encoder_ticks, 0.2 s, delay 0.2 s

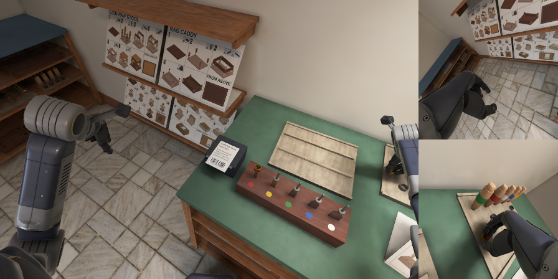R joints 56 58 -55 44 10 -72 70, 517 -635 36, 0 0 -100, 9 -100 0, 13, tips 15 33 124, 23 62 125, 6 59 125, -10 40 60, -21 40 54. L joints 53 41 -47 118 18 -110 33, 461 308 204, 0 0 -100, -91 -42 0, 17, tips 15 -25 125, 15 -69 126, 6 -43 74, -10 -41 66, -21 -39 59. Torso joints 572. Base. Camera 111 2 649, 65 3 -76, 4 -100 0
2687,2710,1420,2546,2160,1228,2842,13,15,33,124,23,62,125,6,59,125,-10,40,60,-21,40,54,2648,2520,1508,3388,2250,802,2423,17,15,-25,125,15,-69,126,6,-43,74,-10,-41,66,-21,-39,59,572,0,0,2048

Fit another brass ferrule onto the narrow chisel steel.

2765,2647,1368,2814,2167,1122,2781,0,16,45,120,22,55,123,6,54,123,-10,42,57,-21,41,52,2648,2522,1509,3388,2251,801,2424,17,15,-24,124,15,-70,125,6,-43,74,-10,-41,66,-21,-39,59,571,0,0,2048
